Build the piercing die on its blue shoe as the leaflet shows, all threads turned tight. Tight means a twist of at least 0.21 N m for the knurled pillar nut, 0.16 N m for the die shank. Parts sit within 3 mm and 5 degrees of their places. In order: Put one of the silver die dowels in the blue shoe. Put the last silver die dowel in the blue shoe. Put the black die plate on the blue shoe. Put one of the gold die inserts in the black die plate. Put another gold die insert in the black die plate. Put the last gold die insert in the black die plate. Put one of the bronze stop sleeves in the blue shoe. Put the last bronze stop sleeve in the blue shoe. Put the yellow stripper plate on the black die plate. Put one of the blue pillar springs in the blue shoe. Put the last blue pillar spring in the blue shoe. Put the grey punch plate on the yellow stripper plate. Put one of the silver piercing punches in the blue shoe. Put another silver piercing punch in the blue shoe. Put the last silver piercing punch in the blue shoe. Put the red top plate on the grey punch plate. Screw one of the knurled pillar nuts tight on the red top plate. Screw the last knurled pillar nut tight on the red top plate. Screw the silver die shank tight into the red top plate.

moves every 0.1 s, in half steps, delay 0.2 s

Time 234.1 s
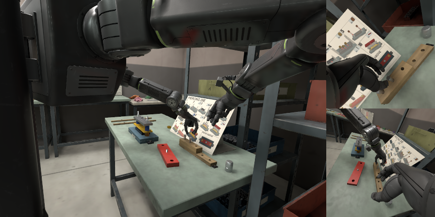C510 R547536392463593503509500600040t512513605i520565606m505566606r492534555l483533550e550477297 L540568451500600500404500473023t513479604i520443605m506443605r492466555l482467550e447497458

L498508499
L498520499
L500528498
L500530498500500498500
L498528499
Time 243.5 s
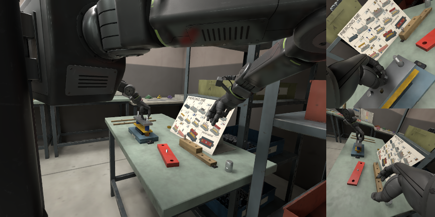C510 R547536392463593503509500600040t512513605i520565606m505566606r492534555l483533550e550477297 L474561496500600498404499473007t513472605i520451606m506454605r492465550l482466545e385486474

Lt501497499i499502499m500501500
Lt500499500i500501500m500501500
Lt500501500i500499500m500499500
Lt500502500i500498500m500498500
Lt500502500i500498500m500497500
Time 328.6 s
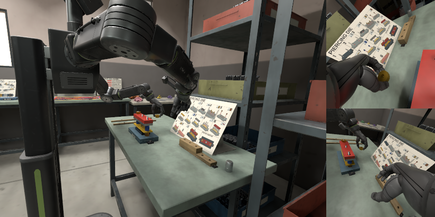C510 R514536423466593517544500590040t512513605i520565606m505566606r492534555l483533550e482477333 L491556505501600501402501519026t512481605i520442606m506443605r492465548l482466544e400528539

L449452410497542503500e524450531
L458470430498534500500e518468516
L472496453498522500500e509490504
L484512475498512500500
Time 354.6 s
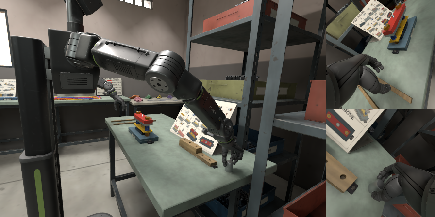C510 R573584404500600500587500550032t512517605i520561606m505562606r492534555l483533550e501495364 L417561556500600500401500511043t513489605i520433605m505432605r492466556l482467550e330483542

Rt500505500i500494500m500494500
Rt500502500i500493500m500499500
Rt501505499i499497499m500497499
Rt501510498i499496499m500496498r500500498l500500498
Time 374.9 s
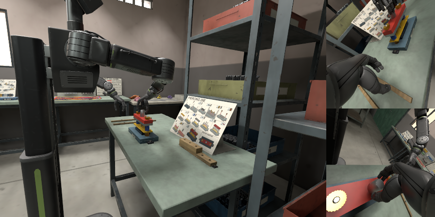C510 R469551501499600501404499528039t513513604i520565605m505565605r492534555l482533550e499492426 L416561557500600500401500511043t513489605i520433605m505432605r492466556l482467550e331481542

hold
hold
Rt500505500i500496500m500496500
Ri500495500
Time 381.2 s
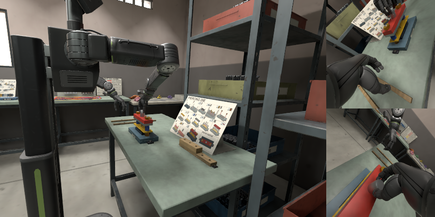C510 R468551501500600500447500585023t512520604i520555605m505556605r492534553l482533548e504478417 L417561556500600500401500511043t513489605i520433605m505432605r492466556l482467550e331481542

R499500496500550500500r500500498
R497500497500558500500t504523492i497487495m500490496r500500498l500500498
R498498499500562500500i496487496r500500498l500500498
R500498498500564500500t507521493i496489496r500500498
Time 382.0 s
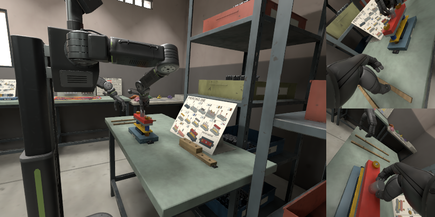C510 R468551501500600499505501600021t504522603i521553605m506557605r492534549l482533544e504481417 L416561557500600500401500511043t513489605i520433605m505432605r492466556l482467550e331481542

Rt518529488r499501499
Ri496485494
hold
Rt517529488i495483494r500501499l500501500
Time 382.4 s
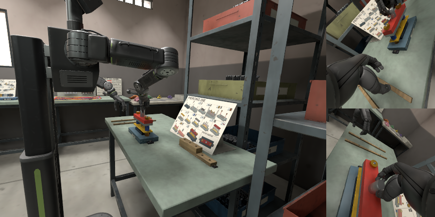C510 R468551501500600499503501600020t506522603i522553605m504556605r491535547l482534543e504481417 L417561556500600500401500511043t513489605i520433605m505432605r492466556l482467550e331481542

Rt513526491i495485495m500487495
Rt507511498i498494498m500494498
Rt500499500i501500500m501500500r500499500l500499500
Ri501501500m500501500
Rt501499500i501502500m500502500
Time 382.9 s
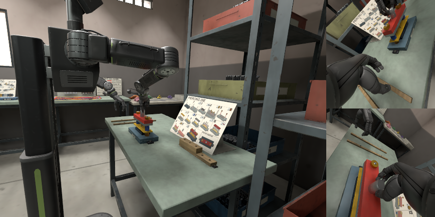C510 R468551501500600499503501600021t505521603i522554605m504557605r491536547l482535543e504481417 L416561556500600500401500511043t513489605i520433605m505432605r492466556l482467550e331481542

Rt501499500i500502500m500502500
R500500498t501496500i500505500m500504500r500500501
Rt505490500i499511500m501511500r500498502l501499502
Rt505486501i499515500m501515500r500499505l501499504
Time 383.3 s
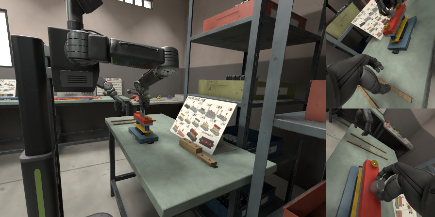C510 R468551501500600499503501600027t505519604i523557605m504560605r492535547l481534543e504481417 L416561556500600500401500511043t513489605i520433605m505432605r492466556l482467550e331481542

Rt505489501i498513500m501511500
Rt503493501m501505500r500502505
Rt502498500r500501503l500500501
Ri499501500r500501503l500500501
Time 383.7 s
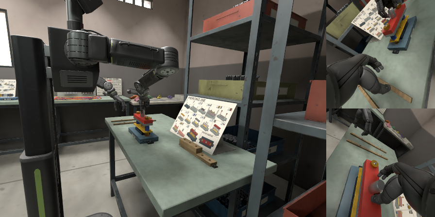C510 R468551501500600499503501600054t511506605i521572606m505573605r492534552l482533547e504481417 L416561556500600500401500511043t513489605i520433605m505432605r492466556l482467550e331481542

Rt501500500l500500501
Rr500500501l500500501
Rr500499501l500500501
R499496496l500500501
R499482496l500500501
R497460495l501500501e502466500
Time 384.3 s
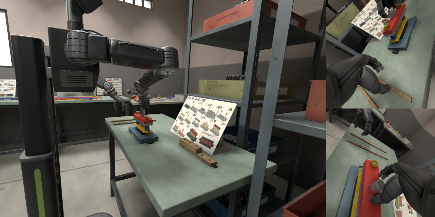C510 R468551501500600499503501600055t512505605i520573606m505573605r492534555l482533548e504481417 L416561556500600500401500511043t513489605i520433605m505432605r492466556l482467550e331481542

R485442475
R470434448l501500501
R455436420
R446442406
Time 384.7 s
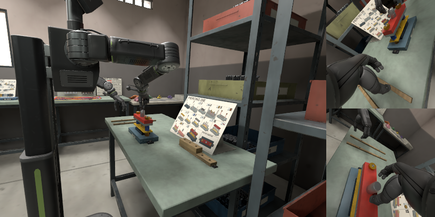C510 R466543498500600499503501600055t512505605i520573606m505573605r492534556l482533549e505475414 L416561557500600500401500511043t513489605i520433605m505432605r492466556l482467550e331481542

R445452404e508472457
R450460414
R460468430
R470474446
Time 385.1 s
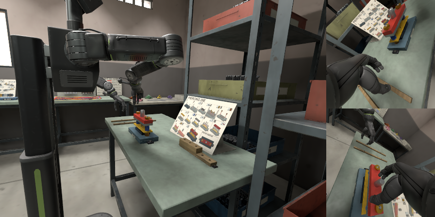C510 R457534483501600500504500600055t512505605i520573606m505573605r492534556l482533550e507471406 L416561556500600500401500511043t513489605i520433605m505432605r492466556l482467550e331481542

R481484466
hold
R496498491
hold
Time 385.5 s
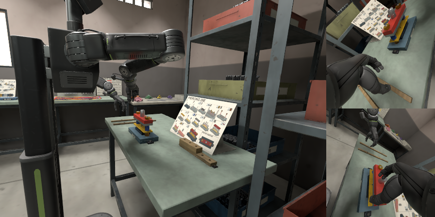C510 R453531476500600499503501600055t512505605i520573606m505573605r492534556l482533550e507469403 L416561556500600500401500511043t513489605i520433605m505432605r492466556l482467550e331482542

hold
hold
hold
hold
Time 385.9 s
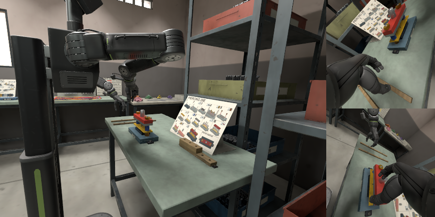C510 R453531476500600499503501600055t512505605i520573606m505573605r492534556l482533550e507469403 L416561556500600500401500511043t513489605i520433605m505432605r492466556l482467550e331482542

hold
hold
hold
hold
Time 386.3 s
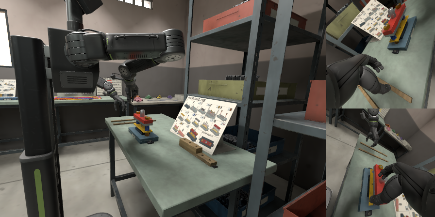C510 R453531476500600499503501600055t512505605i520573606m505573605r492534556l482533550e507469403 L416561556500600500401500511043t513489605i520433605m505432605r492466556l482467550e331482542

done
